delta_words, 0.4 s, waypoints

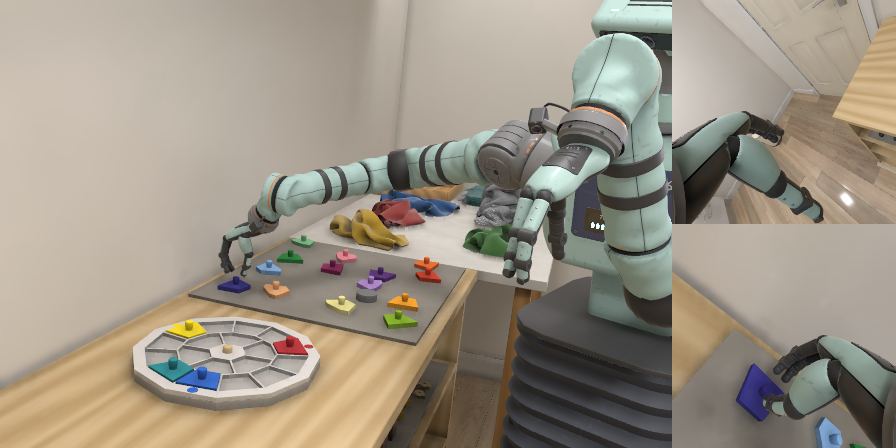R -175 453 1361, 0 100 0, -85 0 53, 26, tips 13 20 104, 21 58 106, 5 58 105. L 209 177 629, 0 100 0, 65 0 76, 81, tips 13 10 103, 18 -89 104, 3 -89 105. Base. Camera 504, 2 24 97, 100 -8 0

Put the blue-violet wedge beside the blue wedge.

R right 1 down 9 tipaway 0 close 8t500505500i499494499m500497500 L right 0 B500500500
